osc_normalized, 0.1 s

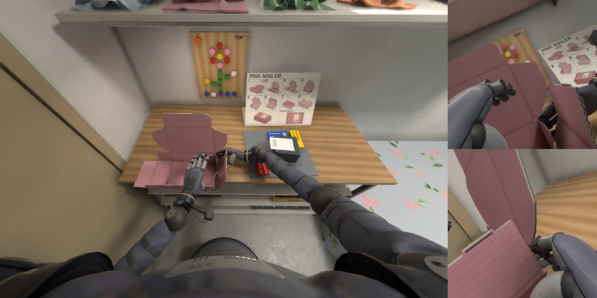R 514 31 824, -47 80 -38, 83 54 9, 93, tips 14 -5 125, 21 108 123, 4 99 125, -12 99 122, -28 97 106. L 433 68 881, 65 -33 -69, -72 4 -70, 96, tips 15 27 114, 21 -121 115, 4 -122 115, -13 -122 112, -29 -118 91. Base. Head 0 53. Camera 125 0 1449, 61 0 -80, 0 -100 0

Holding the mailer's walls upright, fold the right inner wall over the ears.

[-0.017, 0.012, 0.007, -0.026, 0.008, -0.022, -0.67, 0.000, 0.084, 0.012, 0.000, -0.042, 0.009, -0.001, -0.021, 0.003, 0.000, 0.000, 0.000, 0.000, 0.000, 0.000, 0.016, 0.001, 0.002, 0.000, -0.049, 0.008, -1.00, 0.000, 0.000, 0.000, 0.000, 0.000, 0.000, 0.000, 0.000, 0.000, 0.000, 0.000, 0.000, 0.000, 0.000, 0.000, 0.000, 0.000, 0.000, 0.000, 0.000]
